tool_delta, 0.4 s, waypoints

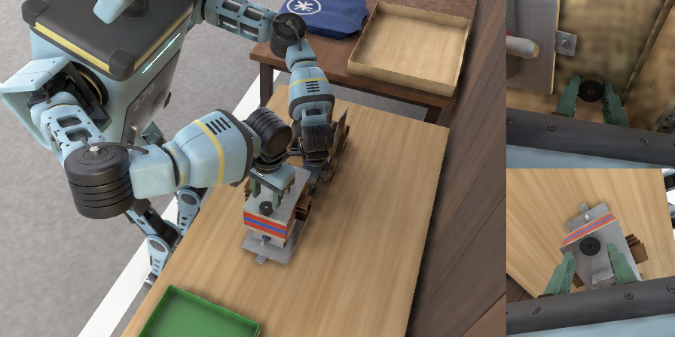R 14 781 571, -1 100 -1, -78 -1 62, 46. L 146 990 755, 1 100 -1, 40 0 91, 30. Base. Camera 1005, -2 77 64, 100 2 0

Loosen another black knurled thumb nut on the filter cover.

R500500500500500500500 L500500501500500500516 B500500500
